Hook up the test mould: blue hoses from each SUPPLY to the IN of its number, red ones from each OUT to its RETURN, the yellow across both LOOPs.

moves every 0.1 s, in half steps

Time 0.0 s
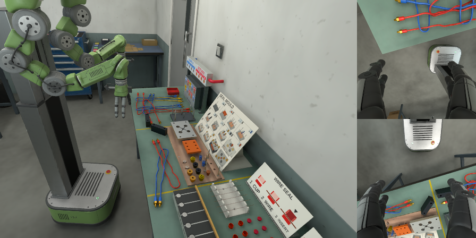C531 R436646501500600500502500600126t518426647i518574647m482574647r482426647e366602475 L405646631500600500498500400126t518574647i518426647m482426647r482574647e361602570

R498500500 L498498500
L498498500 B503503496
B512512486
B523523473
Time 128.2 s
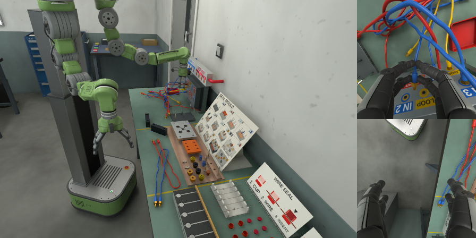C531 R444646420500600500593500536126t518426647i518574647m482574647r482426647e394601475 L520655624500600500505500600000t518504647i518490648m482485646r482508646e446598602

L510418527500474500500t500473483i500537475m500534480r500468479
L510418527500474500500t500471481i500541472m500537478r500465476
L508420525500474500500t500470479i500542470m500539476r500464474
L509422523500476500500
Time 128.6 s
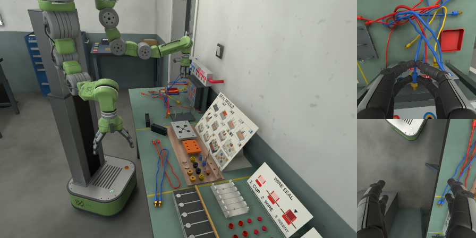C531 R445646420500600500593500536126t518426647i518574647m482574647r482426647e394601475 L523640629500600501488499599000t518504647i518490648m482485646r482507646e450589605

L507430522500478500500
L505446516500484500500t500472481
L503466510500490500500r500464475
L502482504
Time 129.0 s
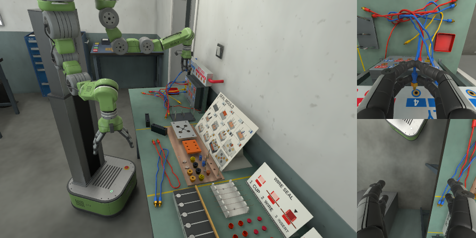C531 R444646420500600500593500536126t518426647i518574647m482574647r482426647e394601475 L524627633500600501474499596000t519502646i518491647m482485646r482507645e453581607

hold
hold
Le510518505
Le510518505
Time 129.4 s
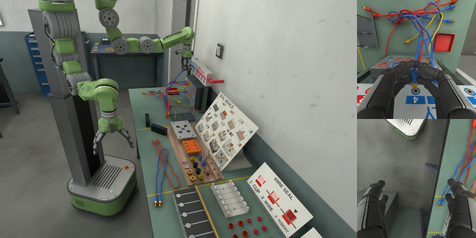C531 R444646420500600500593500536126t518426647i518574647m482574647r482426647e394601475 L525626633500600501473499596000t519502646i518491647m482485646r482507645e454581608

hold
L498498500
L506502506
L513508511500502500500
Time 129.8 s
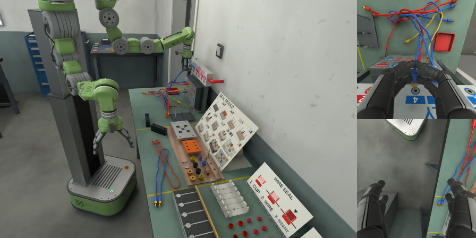C531 R444646420500600500593500536126t518426647i518574647m482574647r482426647e394601475 L525626634500600501473499596000t519502646i518491647m482485646r482507645e454582608

L517510511
L518508507
L516502505
L514496505
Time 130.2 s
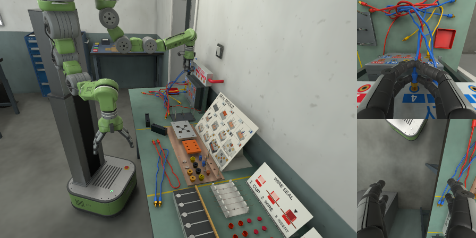C531 R445646420500600500593500536126t518426647i518574647m482574647r482426647e394601475 L529629636500600501474499596000t519502646i518491647m482485646r482507645e458581609

L514494505
L516494505
L518494505500500498500
L522494507
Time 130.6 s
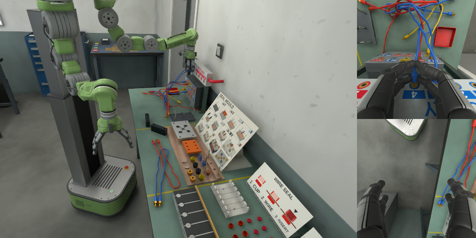C531 R444646419500600500593500536126t518426647i518574647m482574647r482426647e394601475 L531628636500600501474499597000t519502646i518491647m482485646r482507645e461579610

L518496505
Lm500539476e510504505
hold
hold
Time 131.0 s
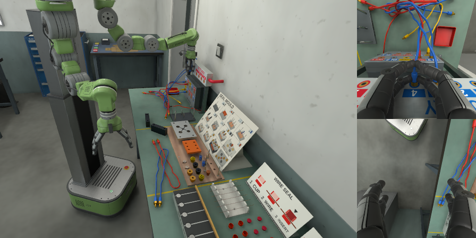C531 R444646419500600500593500536126t518426647i518574647m482574647r482426647e394601475 L532628636499600500474499597000t519502646i518491647m482485646r482507645e462579611

L508498503
L502498502
L496498500
L494498500
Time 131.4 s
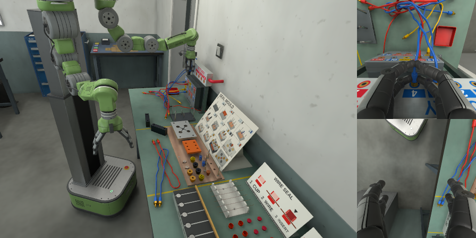C531 R444646420500600500593500536126t518426647i518574647m482574647r482426647e394601475 L532628636500600501474499597000t519502646i518491647m482485646r482507645e461580610

L494496500
L494496500
hold
hold
hold
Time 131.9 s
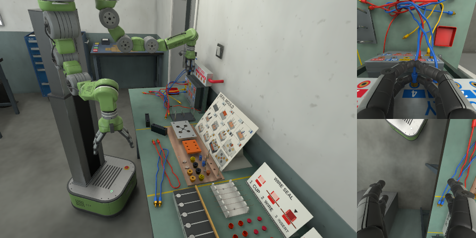C531 R445646420500600500593500536126t518426647i518574647m482574647r482426647e394601475 L532628636500600500474500596000t519502646i518491647m482485646r482507645e460580610

L496498500t500473482i500540471
L498498500t500482488i500530480m500530484r500474484
Lt500502497i500509493m500512495r500495496
Lt500516500i500492499m500498500r500510501
Lt500518501i500488500m500496501r500513501
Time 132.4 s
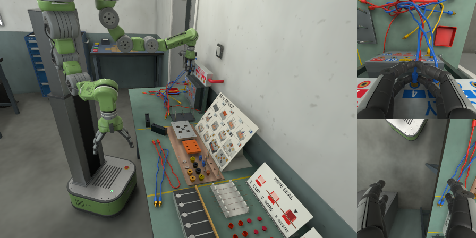C531 R444646420500600500593500536126t518426647i518574647m482574647r482426647e394601475 L532628636500600500474500597000t519506645i518493645m482485646r482510645e460580610

Lt500516502i500485502m500495501r500513502
Lt500506501i500492501r500507501
L494494500t500502500i500496500m500497500r500503500
L484480495t500502500i500497500m500497500r500502500e494500498
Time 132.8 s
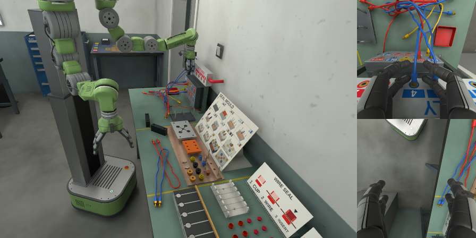C531 R444646420500600500593500536126t518426647i518574647m482574647r482426647e394601475 L532628636500600501474500596025t519521647i518480647m482480647r482521647e460580610

L477470488500502500500i500498500e488500493
L477472481502510502500e491500489
L480480473502520502500
L480494467500528502500
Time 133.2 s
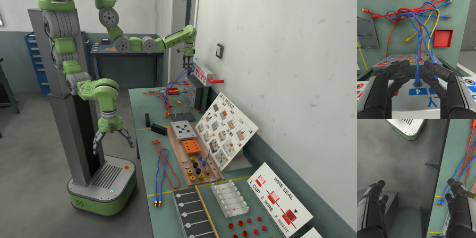C531 R444646420500600500593500536126t518426647i518574647m482574647r482426647e394601475 L528623634500600502479499598029t519523647i518478647m482478647r482522647e457581608

L478506461500534502500
Re502502498 L471516456502534502500e470516474
L465528456502534502500
L463546456500532500500
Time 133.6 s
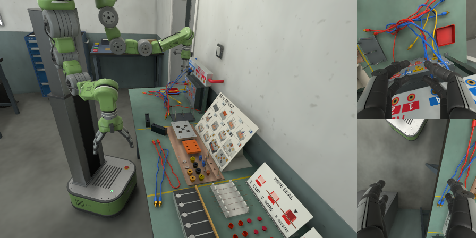C531 R445646420500600500593500536126t518426647i518574647m482574647r482426647e394601475 L522626623500600503507497600029t519523647i518478647m482478647r482522647e450585602

L465562458500530500500
L470570466502526502500
L476574472502522502500
L478586473502520500500
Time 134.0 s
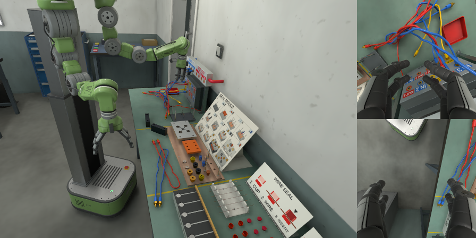C531 R444646420500600500593500536126t518426647i518574647m482574647r482426647e394601475 L515641615499600504527496596029t519523647i518478647m482478647r482522647e442597597

L478594473502520500500
L477600477502520500500
L481600481502516498500
L487602485504510498500
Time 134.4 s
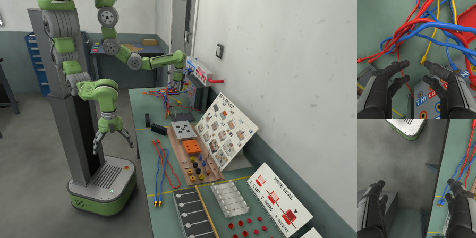C531 R445646420500600500593500536126t518426647i518574647m482574647r482426647e394601475 L512661610500600505540495592029t519523647i518478647m482478647r482522647e435607594

L492594499504506498500
L498572530
L503546552502502498500
L503520550
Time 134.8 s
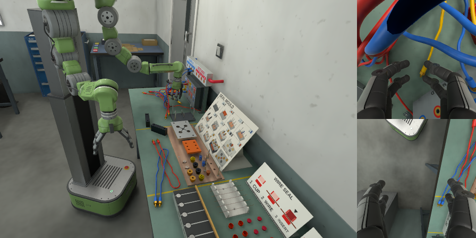C531 R444646419500600500593500536126t518426647i518574647m482574647r482426647e394601475 L511679613500600508544493590029t519523647i518478647m482478647r482522647e435611595

L502504538
L501496518
hold
hold
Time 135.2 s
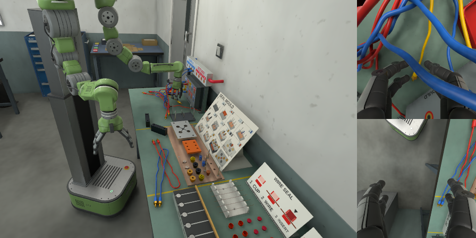C531 R444646420500600500593500536126t518426647i518574647m482574647r482426647e394601475 L511681620501600508544492589029t519523647i518478647m482478647r482522647e436610597

hold
L502514504496504502500t500498499i500502499m500502499r500498499
L506530506490510503500t500495498i500507498m500508498r500493498
L504534506490508501500t500498500i500502500m500502500r500499500
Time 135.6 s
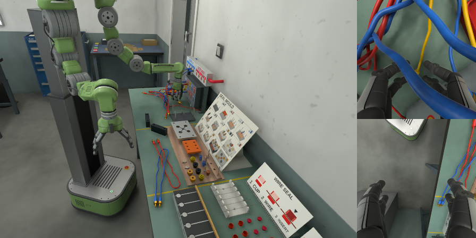C531 R444646419500600500593500536126t518426647i518574647m482574647r482426647e394601475 L512684620499600505547496588025t519521646i518480646m482480646r482520646e438610598

L502532504494504502500t500497499i500504499m500504499r500496499
L498528502496504502500t500501501i500498501m500497501r500502501
L498522500
L498514500
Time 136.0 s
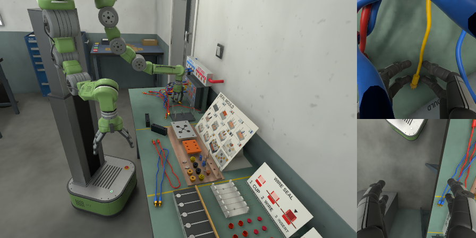C531 R445646420500600500593500536126t518426647i518574647m482574647r482426647e394601475 L512689621498600501550500587022t519519646i518481646m482482646r482518646e441609600

Lr500503501
Li500498501m500497502r500504502
hold
Lt500499501i500499501m500499502r500502502
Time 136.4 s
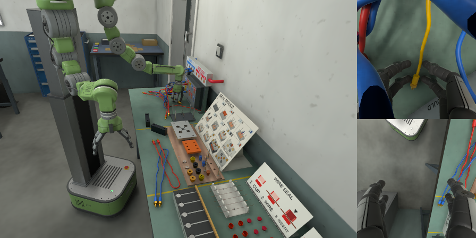C531 R444646419500600500593500536126t518426647i518574647m482574647r482426647e394601475 L512689621499600501550499587022t519520646i518481646m482481645r482518646e441609600

L498506498503502508500t500497499i500504499m500503499r500497499
L502502496509506515500t500493498i500510498m500509498r500492498
L502498498509508517500t500501500i500500501m500499501r500501501
L502494498509506517500t500502501i500497501m500497502r500504502
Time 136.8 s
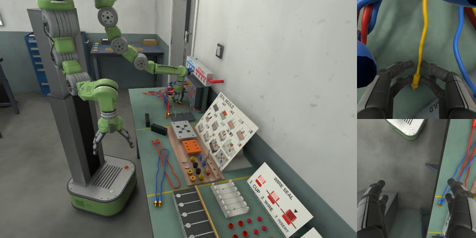C531 R444646420500600500593500536126t518426647i518574647m482574647r482426647e394601475 L513689621493600505553499585013t519515645i518486645m482485645r482514645e446607600

L500494500505504510500m500494502
Lm500494502r500507502
hold
L498498500t500496500i500504500m500502501r500498501
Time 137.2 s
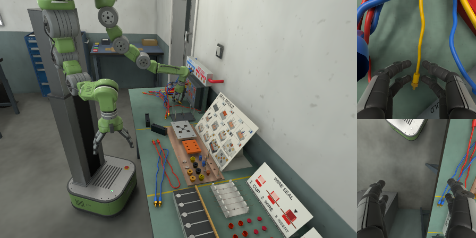C531 R444646420500600500593500536126t518426647i518574647m482574647r482426647e394601475 L513688621487599508555500584021t519519647i518481647m482481647r482519647e449605599

Lt500495500i500505500m500505500r500495500
Lt500495500m500506500
Lt500495500i500505500m500506499r500494499
Lt500495500i500505500m500506500r500494500
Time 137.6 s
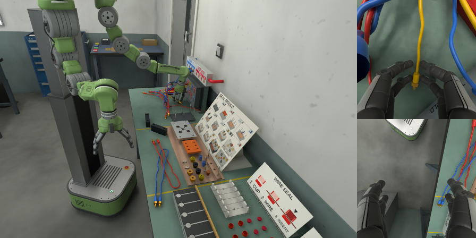C531 R445646420500600500593500536126t518426647i518574647m482574647r482426647e394601475 L513688621487599508555500584011t519513647i518486647m482485647r482515647e449605599

Lt500495500i500505500m500506500r500495500
Lt500495500i500505500m500501500r500500499
L498500502t500494500i500505500r500501499
Lt500494500i500506500
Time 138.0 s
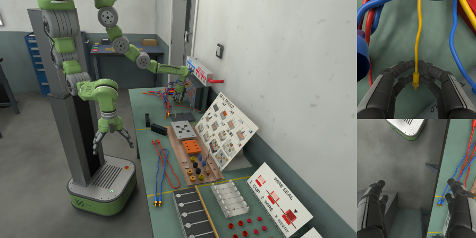C531 R444646420500600500593500536126t518426647i518574647m482574647r482426647e394601475 L513688620487599508555500584004t519509648i518490647m482486647r482514647e449605599

Lt500493499i500507499
Lt500494497i500507497m500506498r500496499
Lt500482491i500524488m500523490r500479491
Lt500472483i500537476m500536479r500466481
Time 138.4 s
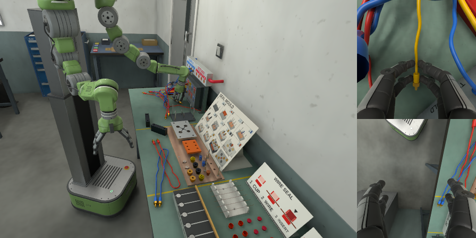C531 R444646420500600500593500536126t518426647i518574647m482574647r482426647e394601475 L513688621487599508555500584003t519509648i518490648m482488647r482513646e449605599

Lt500467479i500543469m500540473r500460474
L500494500t500471482i500539474m500535478r500465479
L502482496t500478488i500531483m500527486r500474487
L506470492t500483492i500524489m500520491r500481492
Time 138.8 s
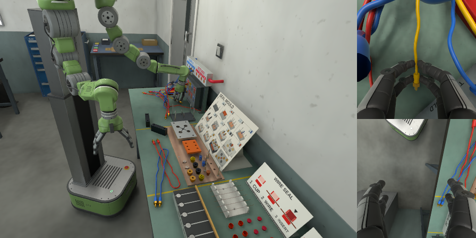C531 R445646420500600500593500536126t518426647i518574647m482574647r482426647e394601475 L514687621487599508555500584002t519508648i518490648m482489646r482512646e449605599

L506468492
L504474494i500524488
Lt500482491r500480491
L500496500
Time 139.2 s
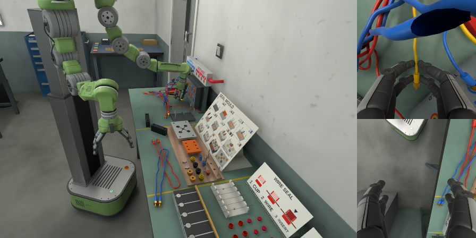C531 R444646420500600500593500536126t518426647i518574647m482574647r482426647e394601475 L515682619487599508555500584002t519508648i518490648m482489647r482512646e449604599

hold
hold
L498484498500488496500
L500470498502476494500
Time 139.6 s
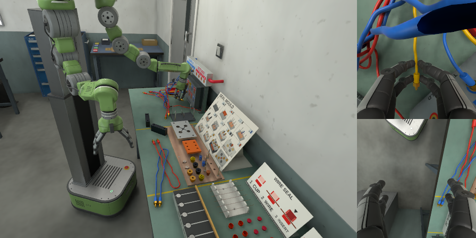C531 R445646420500600500593500536126t518426647i518574647m482574647r482426647e394601475 L515681619487599508552500586002t519508648i518490648m482489647r482512646e449604599

L502462496502470494500
L504460496502468494500
L504458496502466494500
L502460498502466494500
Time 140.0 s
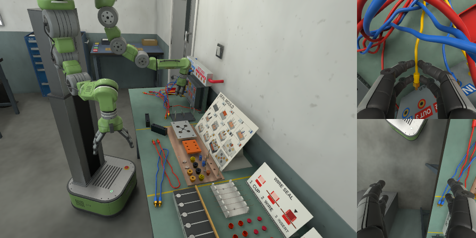C531 R444646420500600500593500536126t518426647i518574647m482574647r482426647e394601475 L517672618490599508529496596002t519508648i518490648m482489647r482512646e447603598

L502462498502466494500
L504464502502466494500
L506462504504466494500
L507460508504466494500
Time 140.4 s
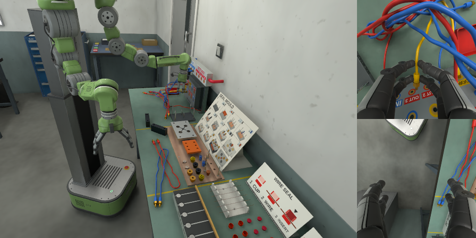C531 R444646420500600500593500536126t518426647i518574647m482574647r482426647e394601475 L518665619493599508507493600002t519508648i518490648m482489647r482512646e446601598

L507462512504468494500t500481490i500526486m500522489r500478489
L505464514506468496500t500478488i500530483m500526486r500474486
L505468512504470496500t500475486i500533480m500530483r500471484
L505472512504476496500t500473484i500537477m500533480r500467481
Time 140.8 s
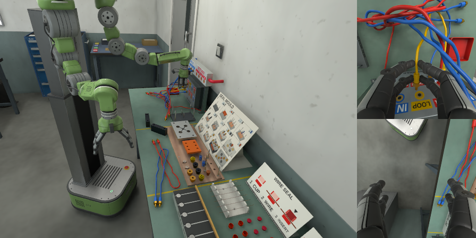C531 R444646420500600500593500536126t518426647i518574647m482574647r482426647e394601475 L520657621495599510481489598002t519508648i518490648m482489647r482512646e447598599

L501484508502486498500t500470482i500540473m500536477r500464478
Lt500468479i500543469m500539473r500461474
L498496500
hold
